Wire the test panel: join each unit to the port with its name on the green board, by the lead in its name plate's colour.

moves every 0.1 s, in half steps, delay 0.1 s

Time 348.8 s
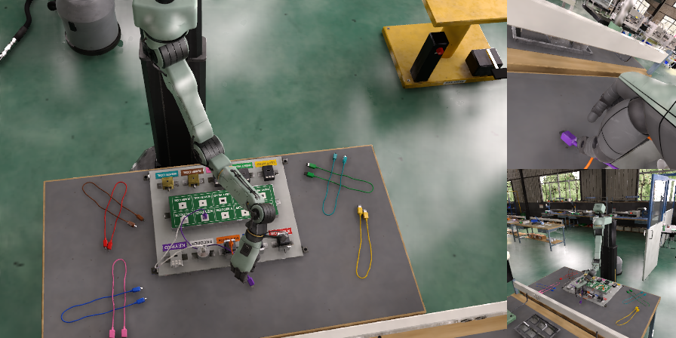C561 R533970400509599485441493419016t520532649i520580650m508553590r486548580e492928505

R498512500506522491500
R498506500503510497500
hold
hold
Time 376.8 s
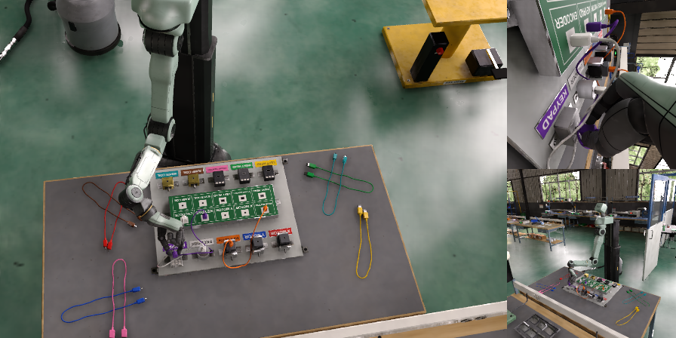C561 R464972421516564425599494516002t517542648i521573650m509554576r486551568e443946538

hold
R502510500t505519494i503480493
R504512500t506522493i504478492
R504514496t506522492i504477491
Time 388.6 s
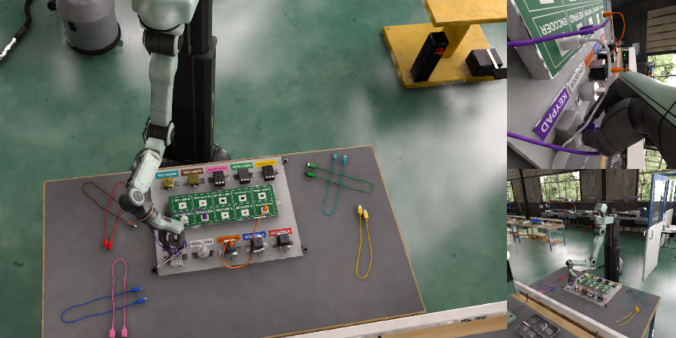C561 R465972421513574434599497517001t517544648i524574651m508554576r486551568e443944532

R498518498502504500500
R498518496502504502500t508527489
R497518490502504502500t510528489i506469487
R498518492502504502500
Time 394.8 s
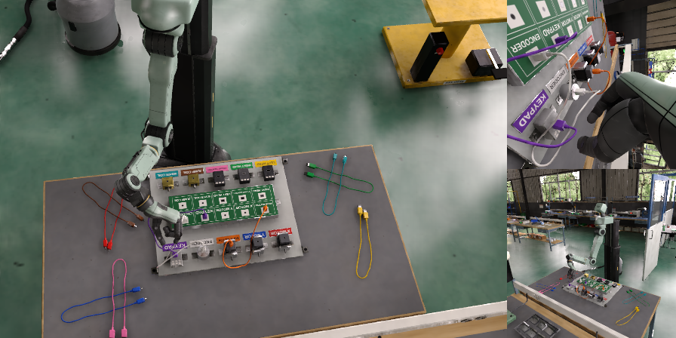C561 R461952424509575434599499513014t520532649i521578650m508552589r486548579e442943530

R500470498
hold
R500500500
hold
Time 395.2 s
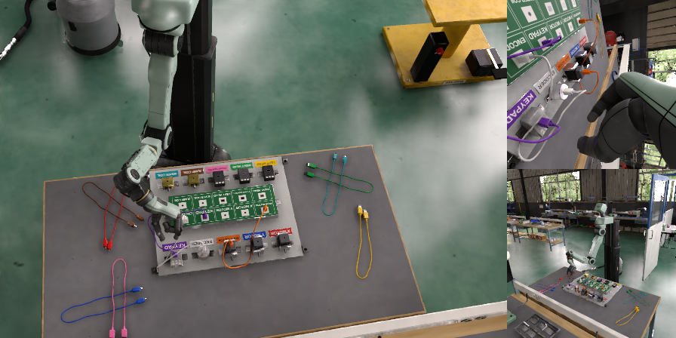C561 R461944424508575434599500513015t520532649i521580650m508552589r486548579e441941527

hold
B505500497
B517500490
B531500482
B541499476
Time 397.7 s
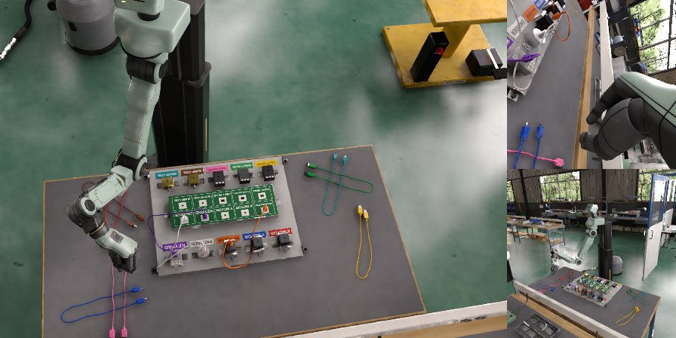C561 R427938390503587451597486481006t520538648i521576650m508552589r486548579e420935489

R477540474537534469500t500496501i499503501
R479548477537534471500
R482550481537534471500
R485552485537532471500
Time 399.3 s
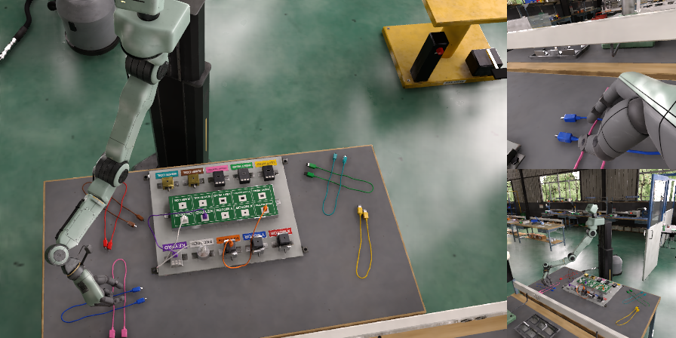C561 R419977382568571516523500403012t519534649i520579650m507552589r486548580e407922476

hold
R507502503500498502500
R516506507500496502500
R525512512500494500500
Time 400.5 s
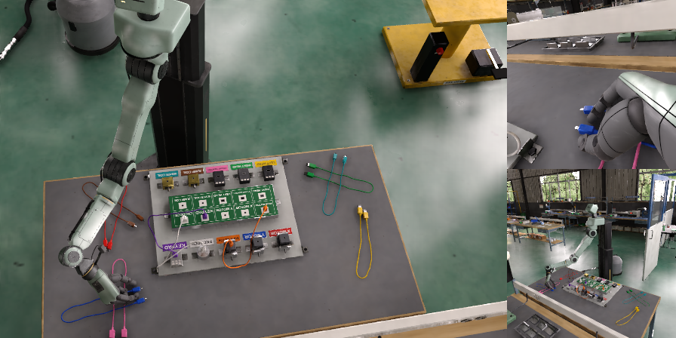C561 R430984387566572521530500405012t520534649i520579650m507552589r486548580e413927479

hold
Rt499504500i501495500
Rt499506500i501494500
Ri501493500
R500504500t498506500i500494500
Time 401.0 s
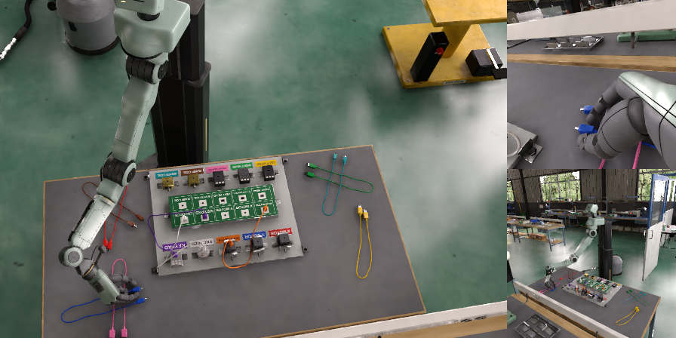C561 R430984387566572521530500405007t521537649i521575651m507552589r486548580e413927479

Rt498505500i500494500
Rt498506500i500493500
Rt498505498i501495498
Rt499511496i502490496m501500497r500500497
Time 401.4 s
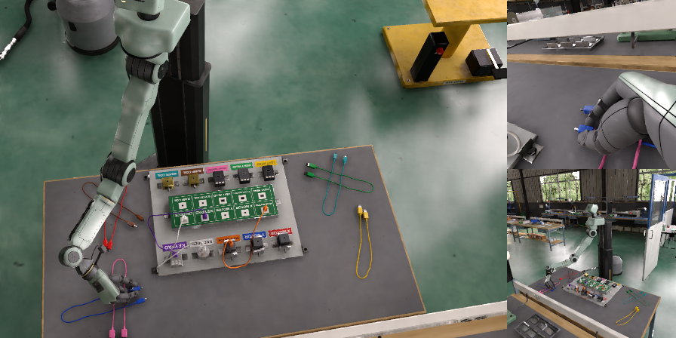C561 R430984387566572521530500405002t521540650i521570652m507552589r486548580e413927479

Rt500516494i503485494m501500496r500500496
Rt500517494i503485494
Rt499517494i502484494m500500496r500500497
Ri502484494m500500496r500500497
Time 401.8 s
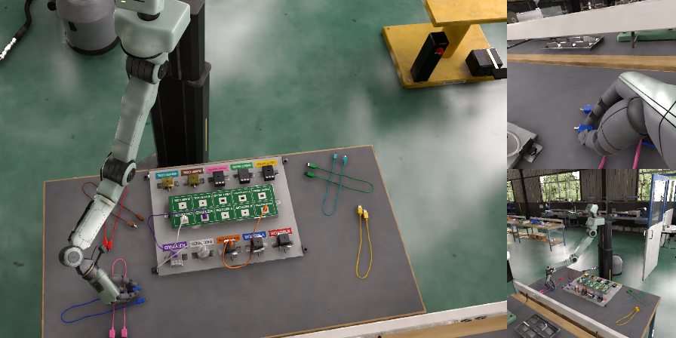C561 R430984387566572521530500405000t522541649i522569650m508552586r487548576e413927479

Rt499516495m500500496r500500497
Rm500500496r500501497
Rm500500496r500501497
R500498500
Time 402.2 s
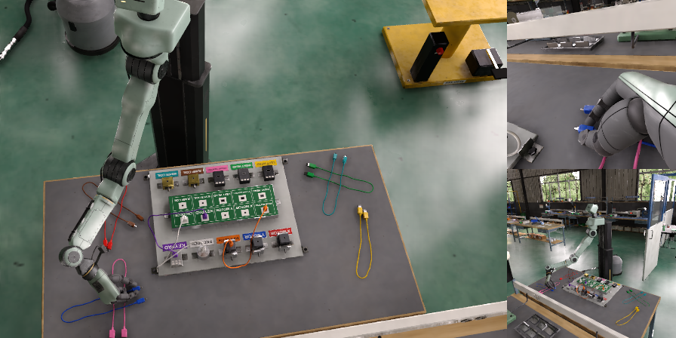C561 R430984387566572521530500405000t522541649i522568650m508552581r486549572e413927479

R500492500m500501497r500501497
R500474500500502500500t500514496i502486495
R498446498499506496500t501509497i502491497m500501498r500501498
R491418496498512490500t501508498i501492498r500502499
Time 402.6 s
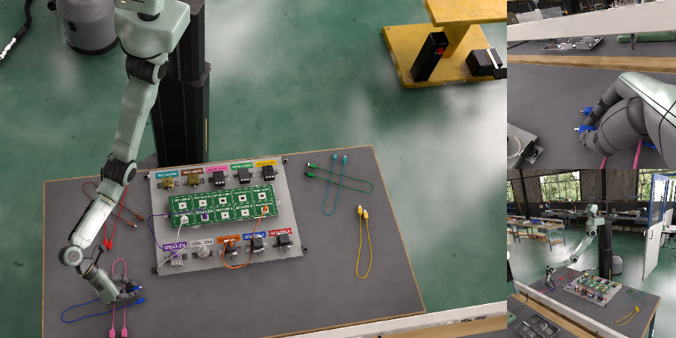C561 R430983387566572521530500405000t520541649i522568650m508553577r486550569e413928480

R486396492499518484500t501509498
R479384486500522480500t501511498i501489497
R474380478500526478500t502512497i502488496
R469380475500526478500t502513496i503486495
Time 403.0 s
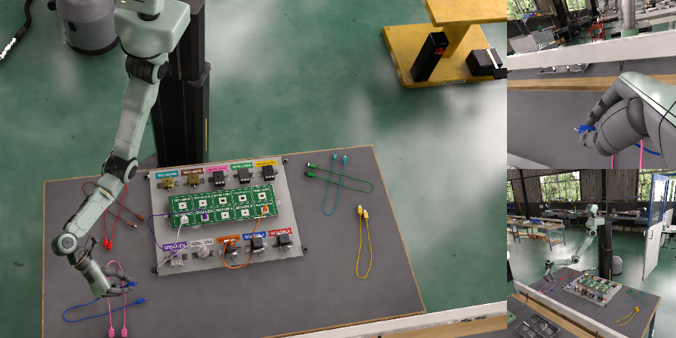C561 R427959384575565511517497401001t520541649i521569651m508554576r486552568e413931485

R466382472500526476500t502515495i503484494
R463384466498526476500t502516495i503483494
R461384465498528478500
R461384465498528478500i502484494
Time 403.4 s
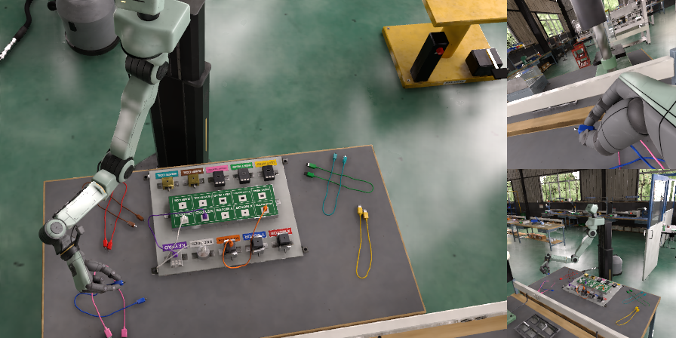C561 R420932377586551494495495400001t520541649i522569651m508554576r486552568e409929484

R463388464498526478500
R463386464498526478500
R465386468498526478500
R468384471499522482500
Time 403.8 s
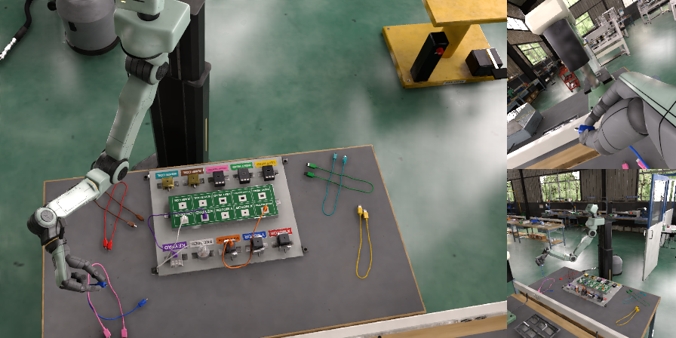C561 R412906368590537475474497403001t520541649i522569651m508554576r486552568e405925480

R473380475499518486500
R479378477500512492500
R486382482
R492394489t503514495i502486495
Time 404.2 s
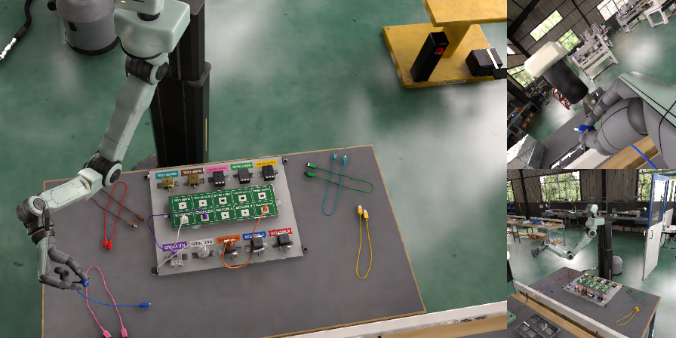C561 R405879362589527463461500408001t520541649i522569651m508554576r486552568e401916473

R495416495t503516495i502485495
R498438498498500498500i503484494
R500454500t502514496i502486495
R502462500t502509498i502491497
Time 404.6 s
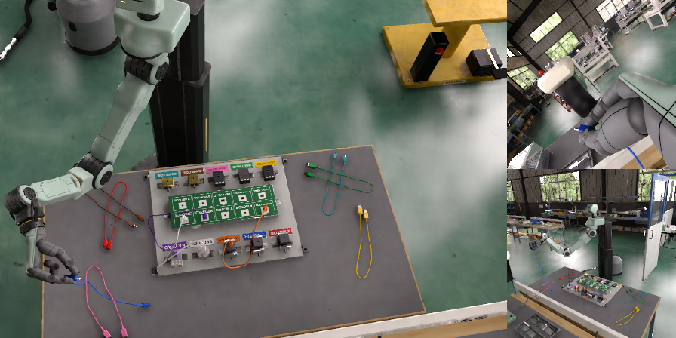C561 R404859360589526462461500408001t521541649i521569651m508554576r486552568e396906466

R506464501t501508498i501492498
R517464505
R532464508m500500501r500499500
R547462510
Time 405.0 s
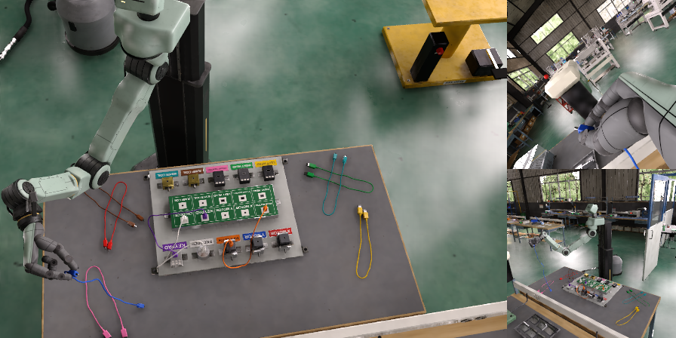C561 R406851361589526462461500408001t521541649i521569651m508554576r486552568e395902463

R559462513
R566462514i501491497
R561460511500500502500
R548456505t502510497i502489496
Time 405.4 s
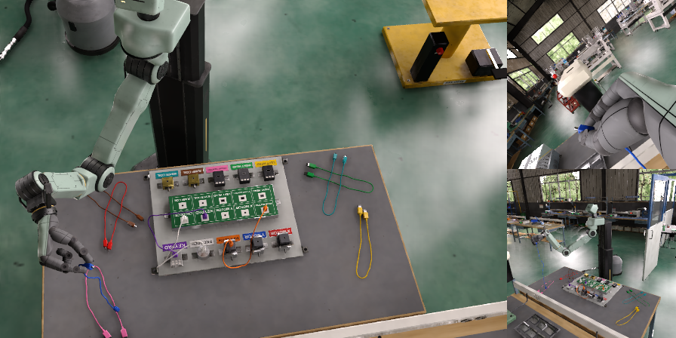C561 R418843363589526462461500408001t521541649i521569651m508554577r486551568e400901460

R530452498498500502500t501508498i501492497
R512448486497502505500
R497448474497502507500
R489452463495502507500
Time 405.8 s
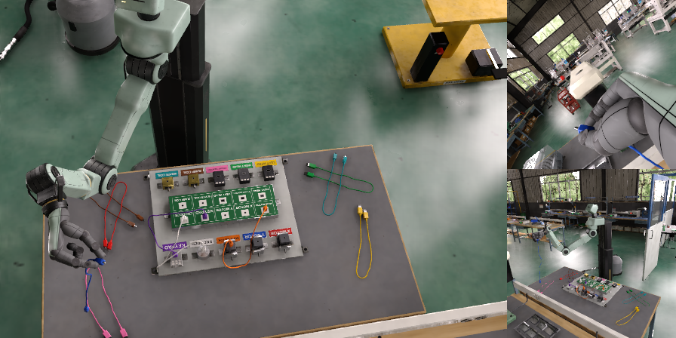C561 R425832363588528461460498408001t522541649i521569650m508554577r486551568e403894455

R485462454495504507500
R488472449495504507500t501510497i502490497
R492484447495504507500t501512497i502489497
R498492447495504507500t501513496i502487496m500500499
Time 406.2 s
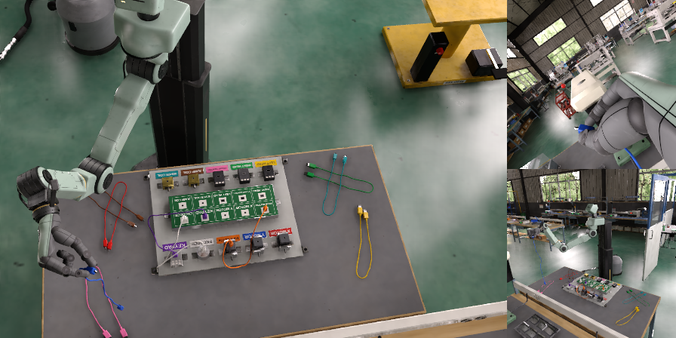C561 R423823353586532459459493409001t522541649i522569650m508554577r486551568e403882450

R507496452495504507500t501514496i502486495r500501500
R518500454495504507500t501515495i502484494
R526500456495504507500t502516495i503483494
R539500460497504507500i503484494
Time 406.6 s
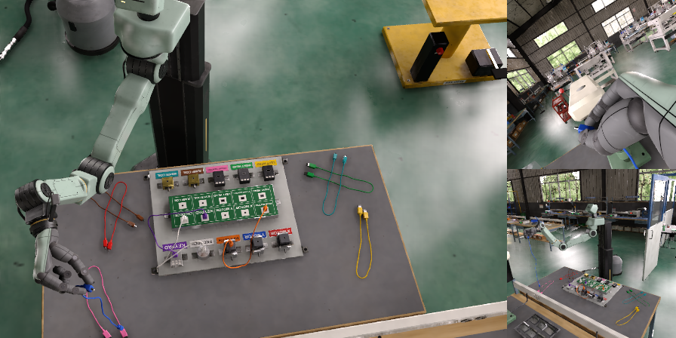C561 R424822342583535456458487410001t522541649i522569650m508554576r486552568e406876446

R549500466497506507500
R560500474495506507500
R570500483495504507500t501514496i502486495
R557500491497502507500t501509497i501491497
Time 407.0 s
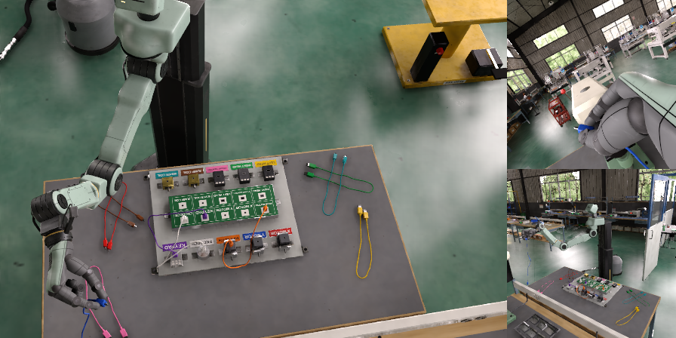C561 R434823334580538453456483412001t522541649i522569650m508554576r486552568e414874443

R528500499t501508498i501492498
R504498501
Rm500500501r500499500
hold
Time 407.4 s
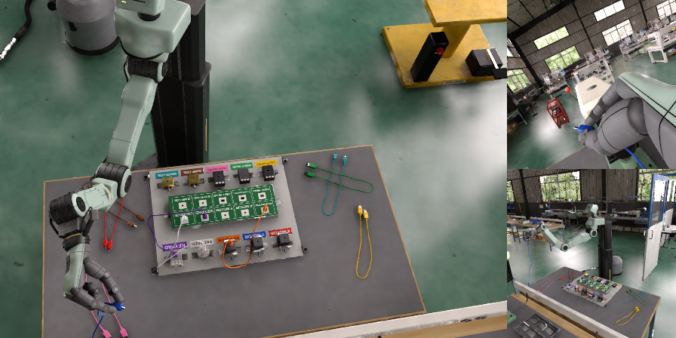C561 R442823332578540452456480412001t522541649i522569651m508554576r486552568e420875442

hold
hold
R502500500
hold
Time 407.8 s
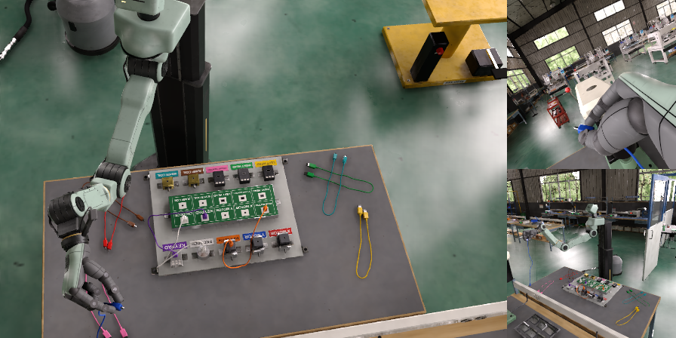C561 R442823332578540452456480412001t522541649i522569651m508554577r486551568e419875442

hold
hold
R546498508498502502500
R592498515497504507500
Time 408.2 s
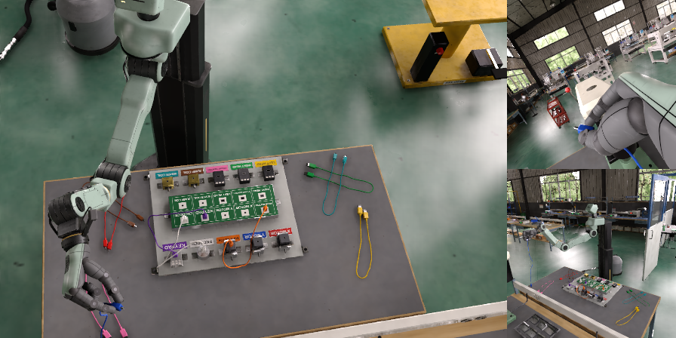C561 R442823332578540452456480412001t522541649i522569651m508554577r486551568e420875442

R623500526496504509500t500509497i501490496
R633502536495502507500i501491497
R634500542495502507500t500508498
R632500544497502507500t501509498
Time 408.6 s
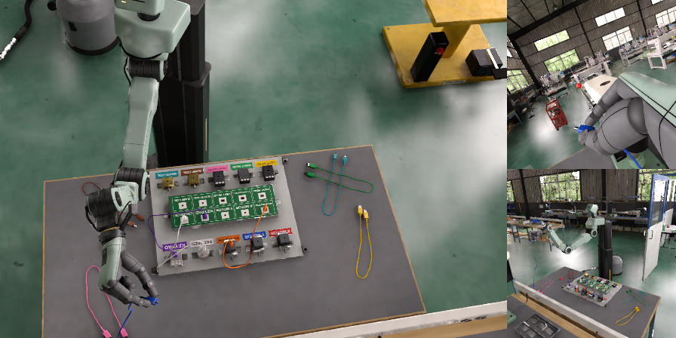C561 R466823338575542449455475414001t522541649i521569650m508554577r486551568e436881442

R637498546497502507500t501510497i502489496m500500499
R641500547498502509500t501512496i502488496
R641500545496502509500t501508498i501492498r500501500
R640500543495502507500
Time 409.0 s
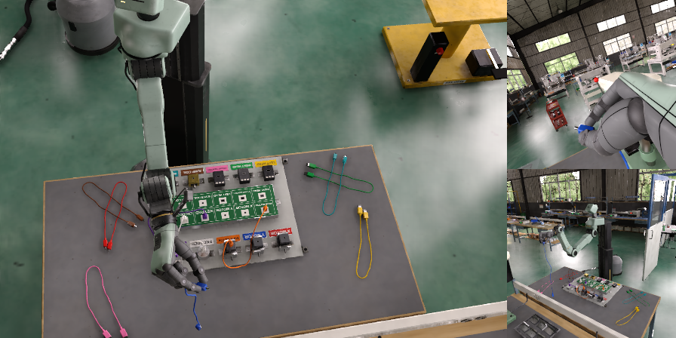C561 R496823348571545446455471416001t522541649i522569650m508554576r486551568e458885445

R638500543497502507500
R638500543497502507500m500500501
R640498541497502507500r500499501
R642498539495502507500
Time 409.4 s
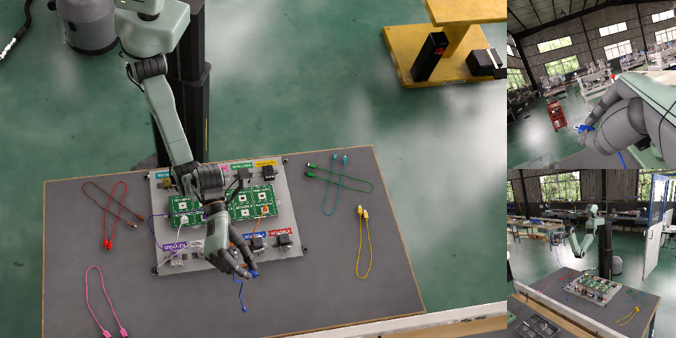C561 R528823357568547443455466418001t522541649i521569651m508554576r486552568e481885453

R640498539495504507500
R636502540497504507500t500509498i501491497
R631500537495502507500
R624502534495502507500t501511497i502489496m500500499r500501499
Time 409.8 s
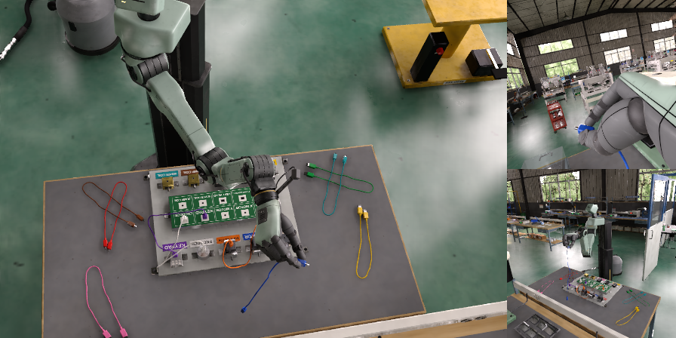C561 R559823366563549441455461420001t522541649i521569651m508554577r486551569e501879464

R614508532495502507500t501509497i502491497
R605518529495502507500t501511497i502490497
R594528525497502507500t501512496i502488496
R586536523497504507500t501514496i502486495
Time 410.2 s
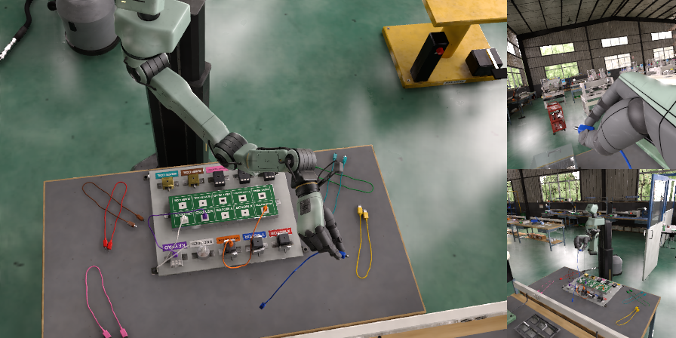C561 R585826373559551438456456422001t522541649i522569651m509554576r486552568e514872473

R573544521495504507500t501515495i502485494
R564548518495502505500t500510497i501489496
R554548514495502507500t501508498i501492498
R545548512497502507500
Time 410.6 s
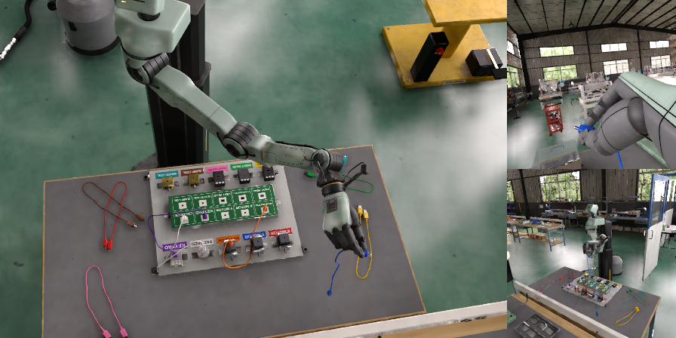C561 R602835377555552435456451424001t522541649i522569650m509554576r486552568e521867480

R534546510497502507500m500500501
R524544510497502505500t500508498
R515540505496502503500
R508538500498500502500
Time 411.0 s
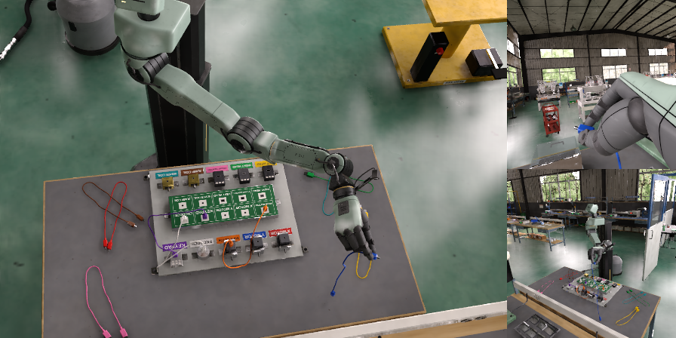C561 R610846379551553432458447427001t522541649i521569651m509554577r486552568e523866484

R500536502501498504500
R496538503500498508500
R493552505499496518500
R488566512498494531500
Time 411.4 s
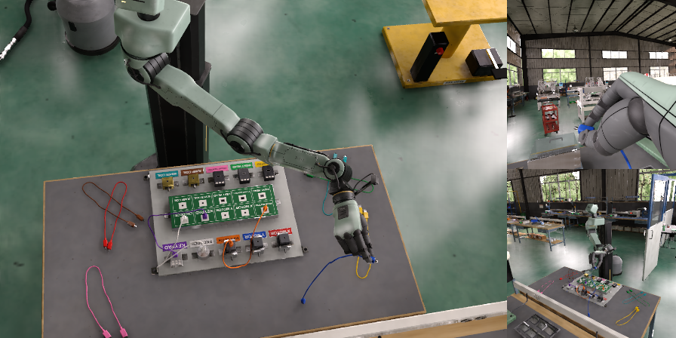C561 R611854380549554432460445427001t522541649i521569651m509554577r486552568e523870485

R481576518496490543500
R474580525495488552500t500509498i501491497r500499501
R465578531496488554500t500508498
R460572536496488554500t501511497i502489496
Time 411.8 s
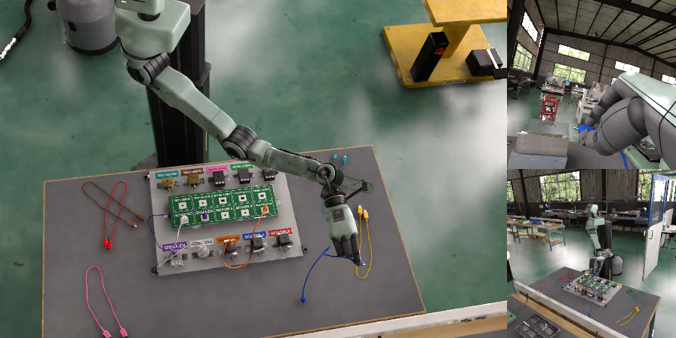C561 R608869383538564433480435426001t522541649i521569651m509554577r486552568e519885487

R454568539496486556500t501509497i502491497m500500499r500500499
R451566542497486558500t501511497i502490497
R447564544497488558500t501512496i502488496
R446564547496488556500t501514496i502487495
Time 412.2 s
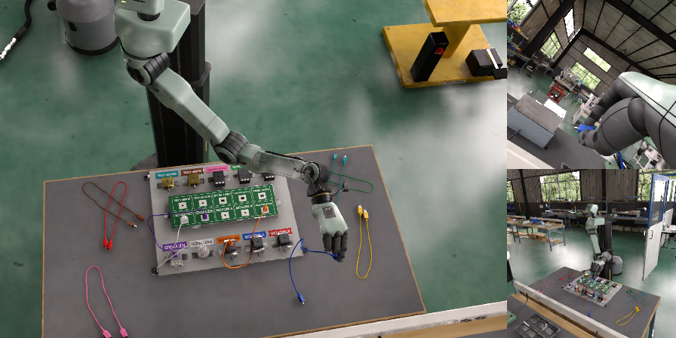C561 R596887393512574433521433429001t522541649i522569651m509554576r486551568e512902492

R446564547497488558500t501515496i502485495
R444564547497488558500t501516495i502484494
R444562549497488558500r500501500
R442564550497488558500
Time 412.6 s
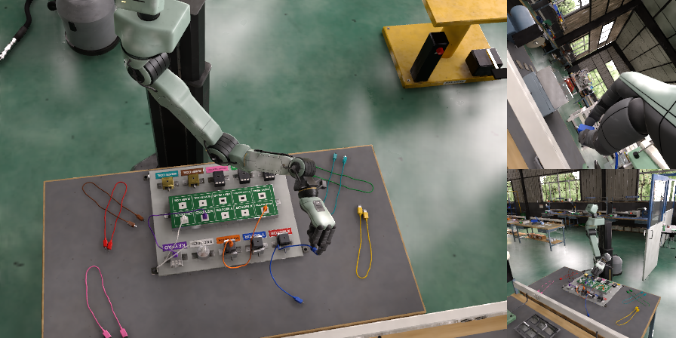C561 R582902403487571431555447435001t522541649i522569650m509554576r486551567e505916500

R442564550497488558500
R444562547496488556500
R465538529497494537500
R487514508
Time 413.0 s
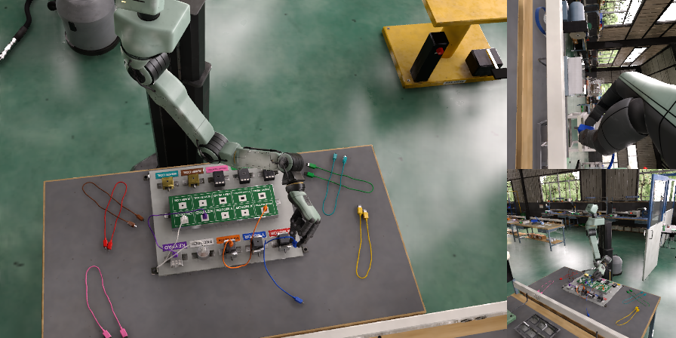C561 R569915414466557425579474444001t522541649i522569650m509554576r486552567e495927508

hold
Rt500511497i502488496
R500498500t500507498i501492498
hold
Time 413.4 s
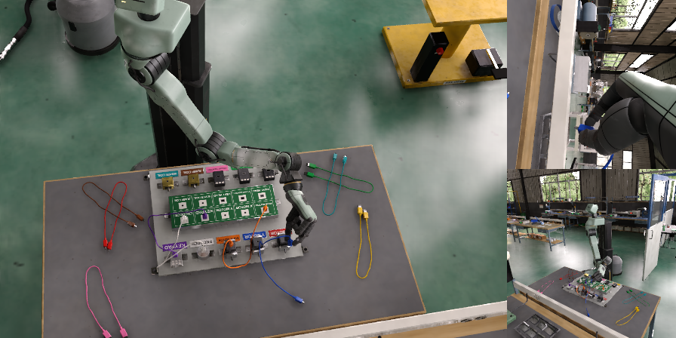C561 R567917415463555425580478444001t522541649i522569650m509554576r486552567e495928509

hold
R498498500m500500501r500499501
hold
hold
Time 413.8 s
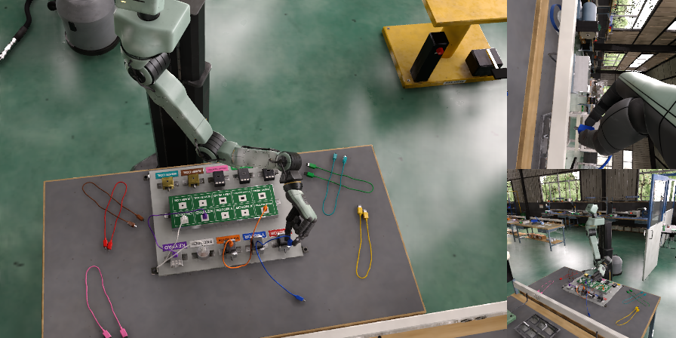C561 R567916415463555425580478444001t522541649i521569651m509554576r486552568e495928509

hold
R477526521498494523500
R456548539498490543500
R458544534497492537500t500510497i501490496
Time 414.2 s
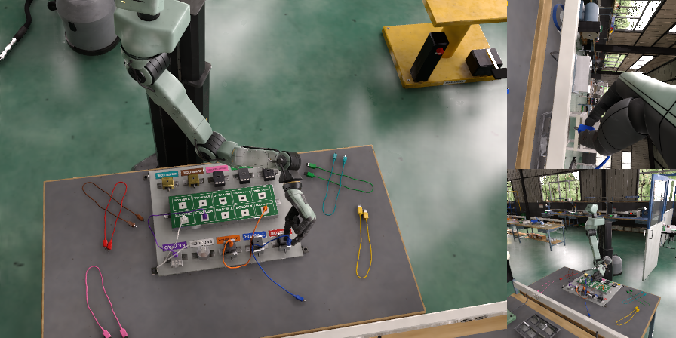C561 R565918417461552424582484446001t522541649i521569651m509554577r486551568e493930510

R473526521499496525500t500511497i502488496m500500499r500500499
R488516510501498514500t500510498i501490497r500501499
Rt500508498i501492498
hold
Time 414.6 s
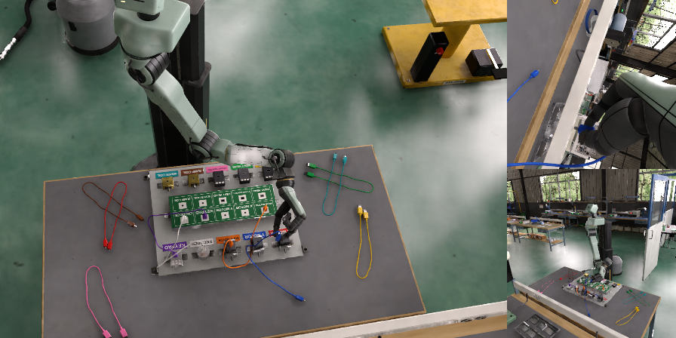C561 R558925422454542422587501450001t521541649i521569651m509554576r486551568e488934514

Rm500500501r500500501
hold
B496500505
B486500517
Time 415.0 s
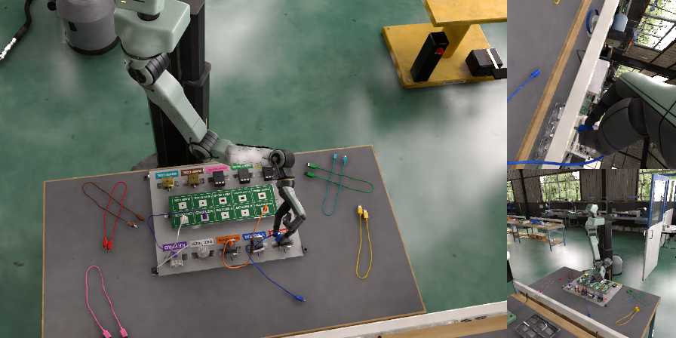C561 R558925422454542422586501450001t521541649i521569651m509554577r486552568e488934514

B474499533
R506496511 B465498546
B459498552
B457498552
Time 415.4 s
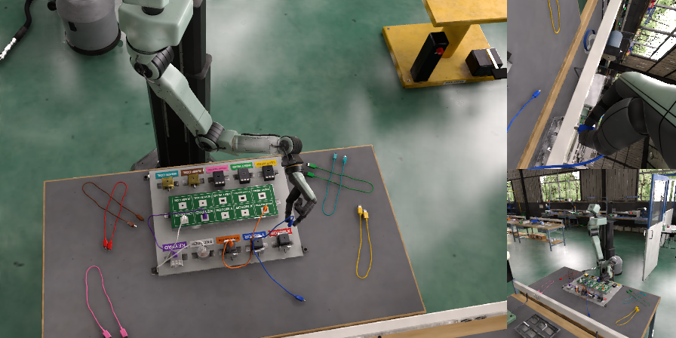C561 R573925442461542418591501458001t521541649i521569651m509554577r486552568e495934528

R496500498 B460498549
B467498541
B477499529
B489499513
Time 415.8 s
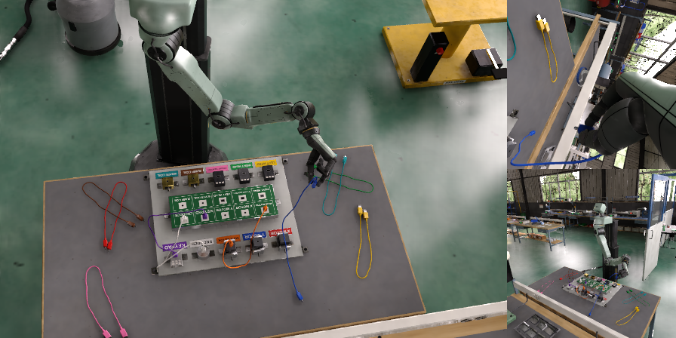C561 R593925480474542413596501471001t521541649i521569651m509554577r486552568e504934553

R497502490i501491497
hold
hold
hold
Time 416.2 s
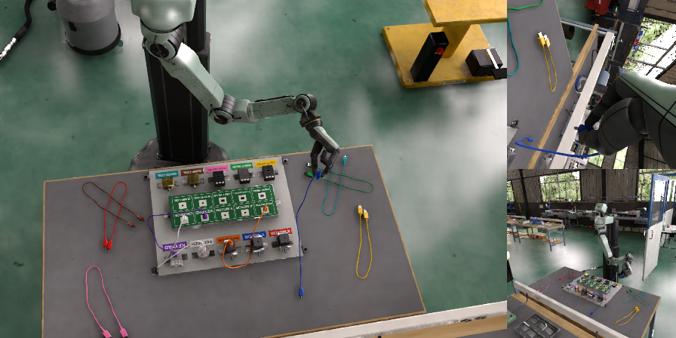C561 R596925485476542413596501474002t521540649i521569651m509554577r486552568e504934556

hold
hold
hold
hold
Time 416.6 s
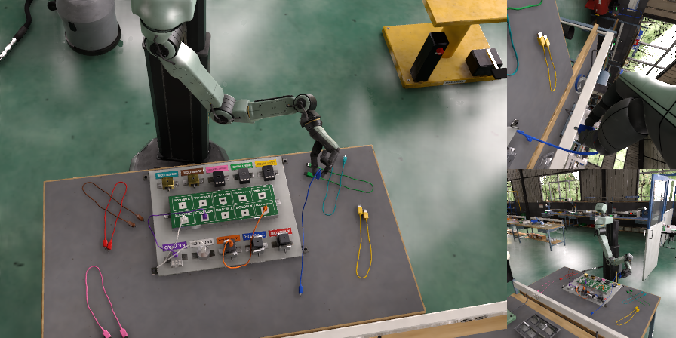C561 R596925485476542413596501474002t521540649i521569651m509554577r486552568e504934556

hold
B500500500
E505500
E526500
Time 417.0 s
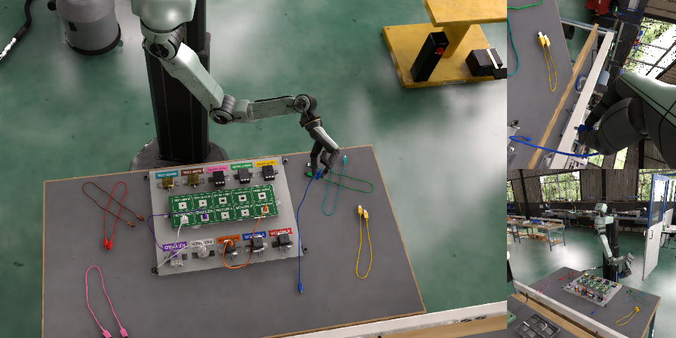C561 R596925485476542413596501474002t521540649i521569651m509554577r486552568e504934556

E555500
E579500
E584500
E566500
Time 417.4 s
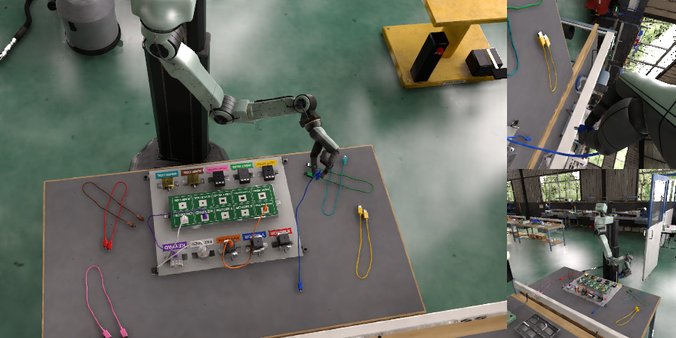C561 R596925485476542413596501474002t521540649i521569651m509554577r486552568e504934556

hold
hold
hold
hold
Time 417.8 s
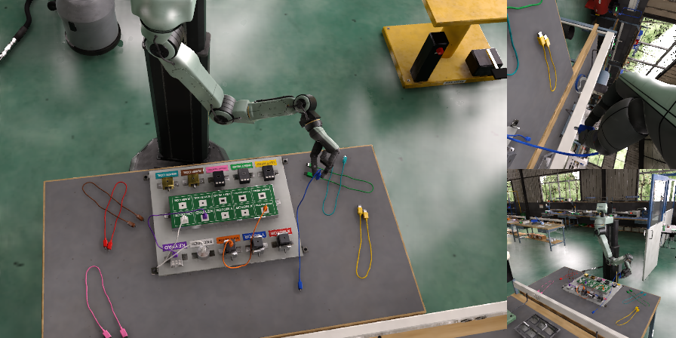C561 R596925485476542413596501474002t521540649i521569651m509554577r486552568e504934556

hold
hold
hold
R486504488503498499500
R470508475504494500500
